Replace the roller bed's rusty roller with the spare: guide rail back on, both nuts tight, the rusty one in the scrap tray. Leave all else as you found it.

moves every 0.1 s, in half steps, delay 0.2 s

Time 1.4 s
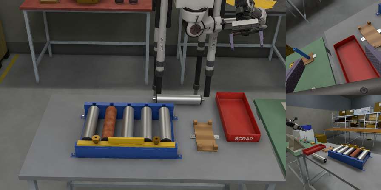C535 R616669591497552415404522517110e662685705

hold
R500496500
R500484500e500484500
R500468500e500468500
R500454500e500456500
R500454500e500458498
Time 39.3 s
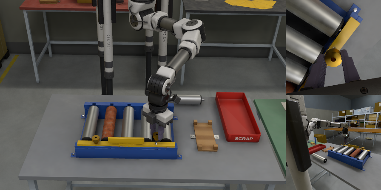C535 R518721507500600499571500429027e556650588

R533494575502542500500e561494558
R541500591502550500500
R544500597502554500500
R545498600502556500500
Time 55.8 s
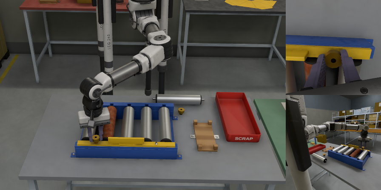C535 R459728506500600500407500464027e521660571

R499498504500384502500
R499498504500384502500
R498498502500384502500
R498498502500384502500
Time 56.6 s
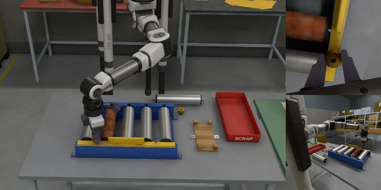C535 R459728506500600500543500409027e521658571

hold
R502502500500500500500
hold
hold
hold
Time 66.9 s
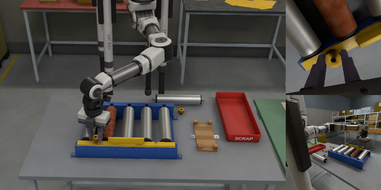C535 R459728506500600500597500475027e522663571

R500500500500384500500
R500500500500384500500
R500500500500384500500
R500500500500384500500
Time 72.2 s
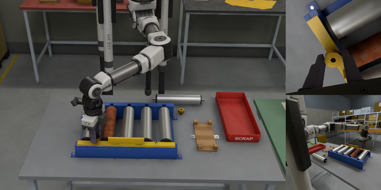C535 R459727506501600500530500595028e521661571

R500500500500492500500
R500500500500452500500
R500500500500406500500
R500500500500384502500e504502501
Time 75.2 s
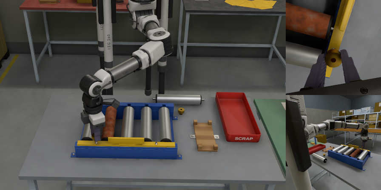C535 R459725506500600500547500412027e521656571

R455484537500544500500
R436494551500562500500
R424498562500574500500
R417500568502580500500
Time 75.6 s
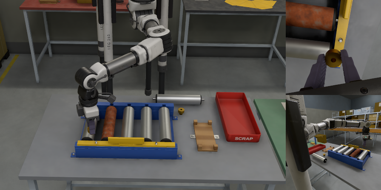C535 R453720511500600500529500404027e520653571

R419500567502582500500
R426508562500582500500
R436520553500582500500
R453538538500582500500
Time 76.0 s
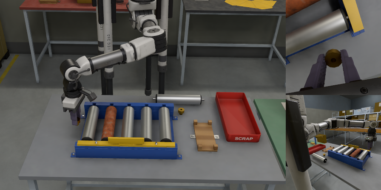C535 R436719524500600500472500404027e514653570

R469556525500582500500
R486572512500580500500
R495580503502576500500
R500572500500564502500
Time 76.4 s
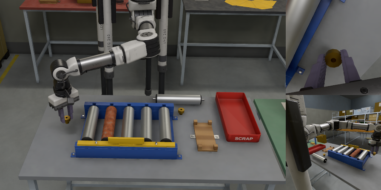C535 R425729533500600500418500443027e507660569

R500558500500550502500
R500542500500532500500
R500530500500516500500
R500518500
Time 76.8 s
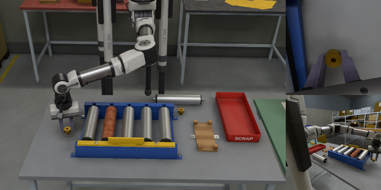C535 R425742533500600500402500479027e506666569

R500508500500500500515
R500504500
hold
R500504500500500500500
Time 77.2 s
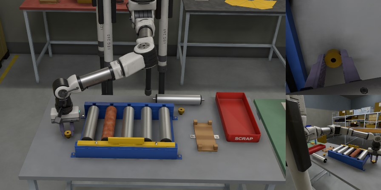C535 R425746533500600500401500486027e506668569

hold
R500500500
hold
hold
R500490500500506500500
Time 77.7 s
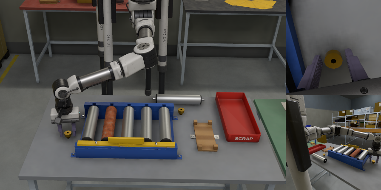C535 R425747533500600500401500486042e505669569

R500476500500514500500
R500454500500526500500
R500436500500536500500
R504422499500548500500
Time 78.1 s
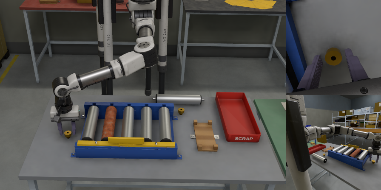C535 R425743533500600501400500493042e506667569

R511416496500556500500
R531428487500558500500
R551444477500558500497
R573466466500558500500
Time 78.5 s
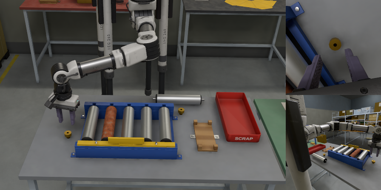C535 R427727532500600500404500529042e508659569

R593484460500560500496
R604492454500560500500
R606494452500560500500
R606494452500558500500
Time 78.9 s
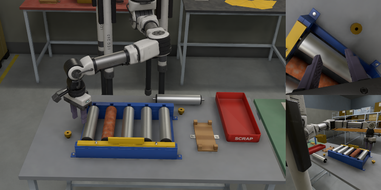C535 R446720524500600500429500571042e523656571

R608496452500558498500
R608496452500560498500
R606496452498558500496
R595496458498552500500
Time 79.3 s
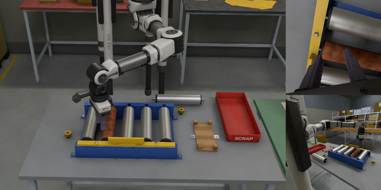C535 R466719515500600500460500592038e532656574

R579496465500546500500
R555498475500532500500
R533498484500520500500
R516498493
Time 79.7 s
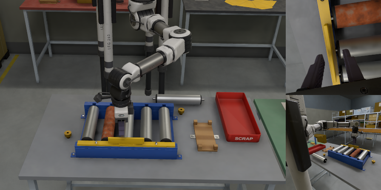C535 R485718507499600500495500600034e541657578

hold
hold
hold
R498506500
R498512500500500498493
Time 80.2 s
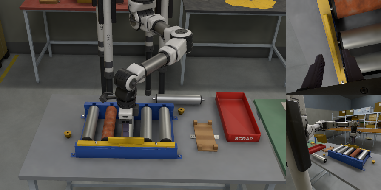C535 R488718506499600500501500600034e542657578

R500522500
R500532500500500500488
R500536500
R500534502498502500486
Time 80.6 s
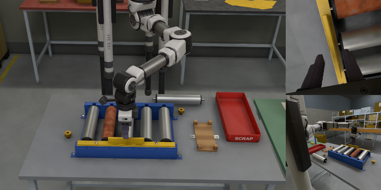C535 R488722506500600500501500600034e542658578

R500526502
R500516500500500500500
R500508500
hold
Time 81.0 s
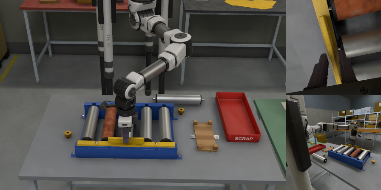C535 R488728506500600500502500600020e542661578

R500500500500500500480
hold
hold
hold
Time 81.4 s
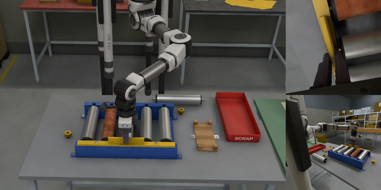C535 R488729506500600500501500600008e542662578

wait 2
R500496500
R500490500
R500480500
R500472500
R499466506
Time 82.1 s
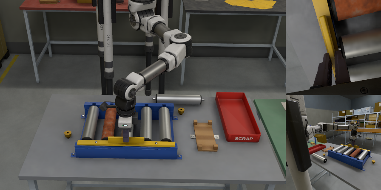C535 R488727506500600500501500600008e542661578

R496464513
R490472533
R485480552
R477490571e531494518
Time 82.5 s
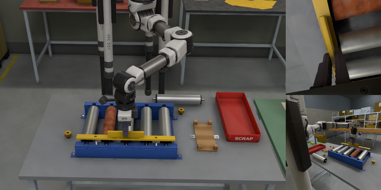C535 R487721508500600500501500600008e543658579

R473496584e535500520
R469498594
R469498596
R471500596
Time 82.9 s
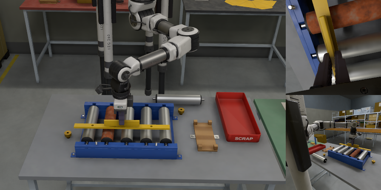C535 R482719526500600499501501600008e551656584

R471500594
R469500594
R469500596
R471498596
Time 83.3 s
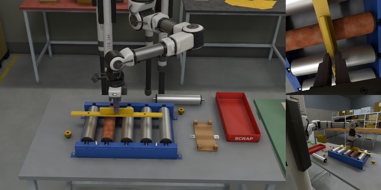C535 R476719543500600499501501600008e555655586

R471498594
R469498594
R469500592502500498500
R473508584
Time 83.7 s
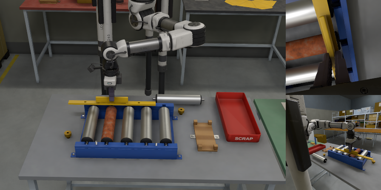C535 R468719566500600499501501600008e556653587

R477520571e486512487
R485536550
R490552531
R495564515
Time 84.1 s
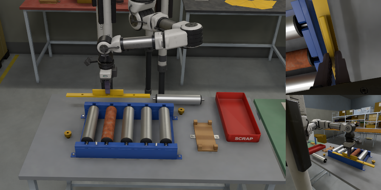C535 R464722580501600500501500600008e553653585

R499570506
R500564500
R500552498
R500538500
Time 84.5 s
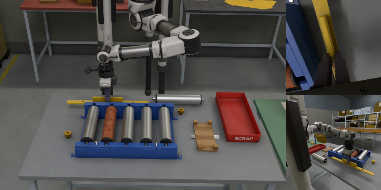C535 R463736583501600500501500600008e551660583

R500526500
R500514500
R500510500500500502515
R502504500500500500500
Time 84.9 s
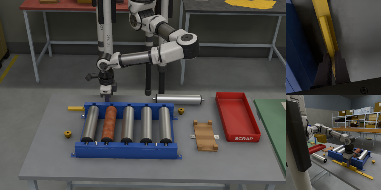C535 R463744583501600500501500600008e550664583

hold
hold
R500502500
hold
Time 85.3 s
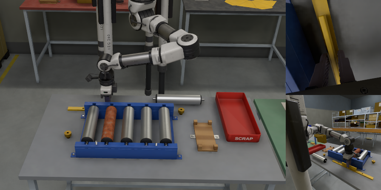C535 R463745583501600500501500600023e551665583

hold
hold
R500490500
R500476500
R500456500
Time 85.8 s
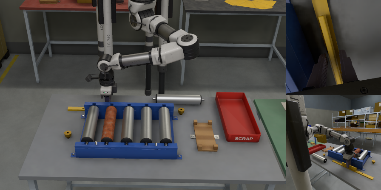C535 R463745583501600500501500600023e550665583

R500438500
R501428494498494502500
R501428486493486507505e520474516
R501442472488474512500e529486521
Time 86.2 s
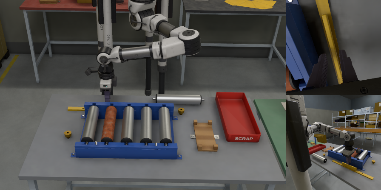C535 R463734582500600500501500600023e551660583

R501458460485464518511e534492526
R502474445480452523500
R503484438475446526517
R503488436473444528500
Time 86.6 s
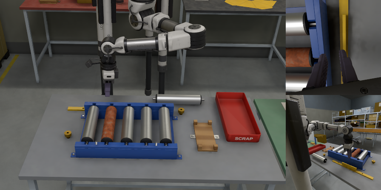C535 R463722574490599486474511596034e559656589

R503488438473444528506
R505486436473444528500
R507484436475444528505
R509484437475442528500
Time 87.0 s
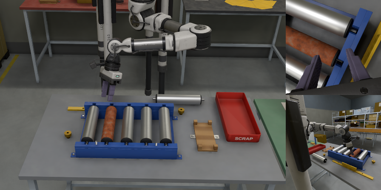C535 R464720562482592464439518577046e564659593

R509484437473442528506
R509484437473444528500
R511484439473444526504
R512486445475450524500
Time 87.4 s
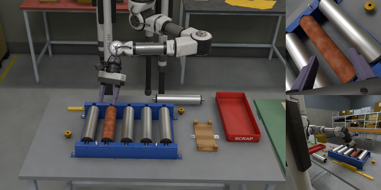C535 R466716549485579441410514542057e565666594

R510488453480456521500
R508492467485470514500
R504494480490482508500
hold
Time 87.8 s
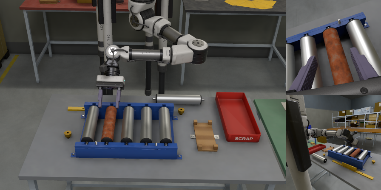C535 R469713537497566425400502505061e560676591

R500498498500496502500
hold
R498500500500500500500
R500502500
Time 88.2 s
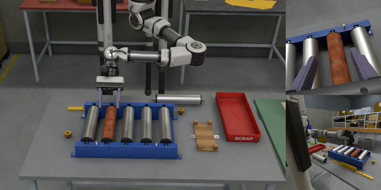C535 R469713536499564424400500501061e559677591

R500508500
R500516500502500498500
R498532498506500499500
R498546498510500500500
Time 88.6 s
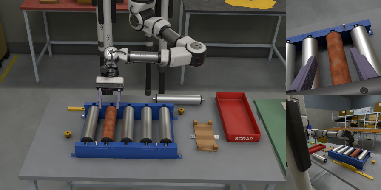C535 R469714536499564424400500501061e560678591

R498558498512500500500
R498560500512500500500
R500556498510498500500
R500548500506498499500
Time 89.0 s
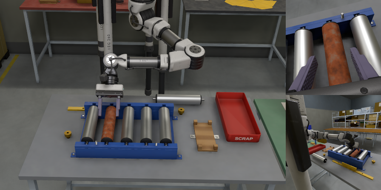C535 R469724535499570429400500501061e559682591

R500540500504500499500
R500532500
R500522500
R500514500
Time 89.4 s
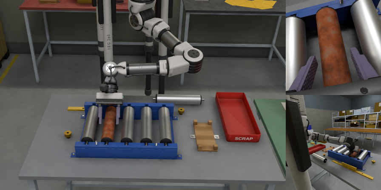C535 R469734535500573432400501500061e557686591

hold
hold
R500500500500500500460
R500500500500500500460
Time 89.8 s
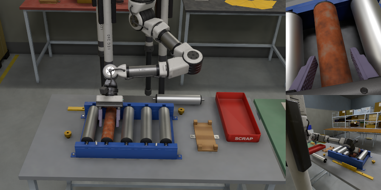C535 R469737535500573432400501500061e557688592

R500500500500500500460
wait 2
R500500500500500500460
R500500500500500500490
R500500500500500500490
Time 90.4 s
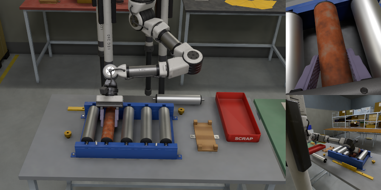C535 R469737535500573432400501500048e557688592

R500500500500500500490
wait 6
R500494500
R500488500
R500476500
R500466500
R500448500e505474495
R502434500e503464492
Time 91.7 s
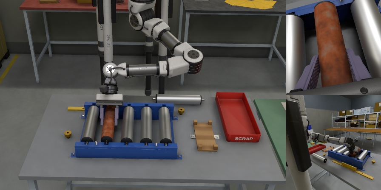C535 R469734535500573432400501500048e557687591

R508430501e511462498
R520436500
R539450497498500502500
R555468498
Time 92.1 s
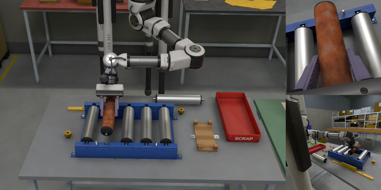C535 R470721535500573432400501500048e558681590

R574484497496500499500
R590492496
R605498494
R613498494498500500500e571488602
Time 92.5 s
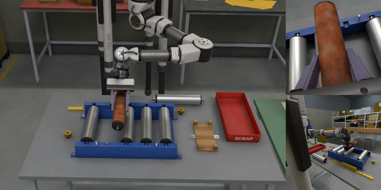C535 R483715535500572431400500501048e568677599

R615498494496500501500e564488609
R616498497
R617498495498498500500
R617498495498498500500
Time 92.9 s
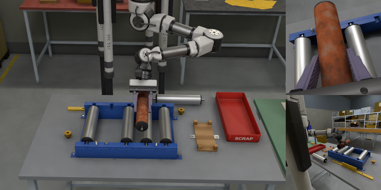C535 R510715533499571429400500501048e585675626

R614496496496500499500e526482594
R614496498496500499500
R613496506
R611498514496498499500
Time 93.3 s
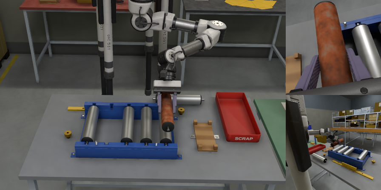C535 R535715533500570428400500501048e591672646

R612498524e506480591
R608496532496500499500e501476587
R606496541e496474589
R605498547498500502500e491476584
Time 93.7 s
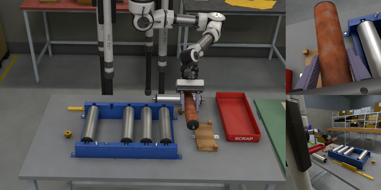C535 R556715536500568427400501500048e592670660

R605498551496500501500e488474579
R602496553
R602496553
R603496551496498499500
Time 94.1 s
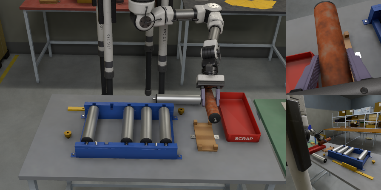C535 R578715547499566425400500501048e590665677

R595498548
R586498544496500499500
R569496535
R554498528
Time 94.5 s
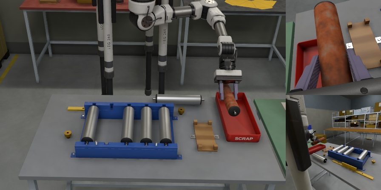C535 R598715558499565424400500501048e587663690

R535498519
R523496510
R509498506
R504498503498500500500
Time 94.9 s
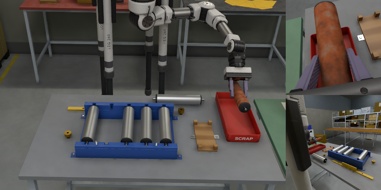C535 R609715563499565424400500501048e585668694

hold
hold
R500504502
R500514502502500500500
